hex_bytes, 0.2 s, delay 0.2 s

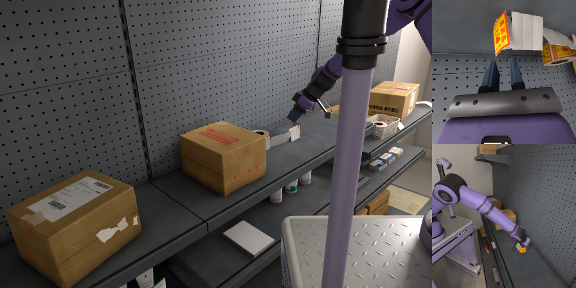R 281 439 1203, -52 82 23, -40 1 -92, 22. Camera 517, -3 41 91, 100 6 0

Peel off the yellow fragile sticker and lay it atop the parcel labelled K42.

8758357C98F880796AC41
